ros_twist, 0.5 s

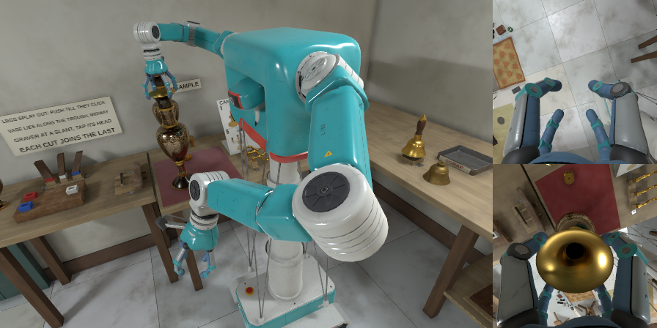R 332 -372 439, 1 -1 -100, -39 92 -1, 101, tips 0 -58 124, 57 0 123, 0 56 124, -57 0 123. L 393 283 204, 34 -1 -94, 42 -90 16, 56, tips 0 35 123, 34 0 123, 0 -34 123, -34 0 123. Base. Camera 391 737 735, -27 -80 -53, -92 37 -9

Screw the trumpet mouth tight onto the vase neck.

right_twist: {linear: {x: -0.001, y: 0.000, z: -0.001}, angular: {x: 0.01, y: 0.00, z: -2.09}}
right_gripper: {position: 0.088}
right_thumb: {thumb_x: 0.000, thumb_y: -0.044, thumb_z: 0.007}
right_index: {index_x: 0.060, index_y: 0.000, index_z: 0.021}
right_middle: {middle_x: 0.000, middle_y: 0.061, middle_z: 0.019}
right_ring: {ring_x: -0.061, ring_y: 0.000, ring_z: 0.019}
left_twist: {linear: {x: 0.000, y: 0.000, z: 0.000}, angular: {x: 0.00, y: 0.00, z: 0.00}}
left_gripper: {position: 0.056}
left_thumb: {thumb_x: 0.000, thumb_y: 0.000, thumb_z: 0.000}
left_index: {index_x: 0.000, index_y: 0.000, index_z: 0.000}
left_middle: {middle_x: 0.000, middle_y: 0.000, middle_z: 0.000}
left_ring: {ring_x: 0.000, ring_y: 0.000, ring_z: 0.000}
cmd_vel: {linear: {x: 0.000, y: 0.000}, angular: {z: 0.000}}
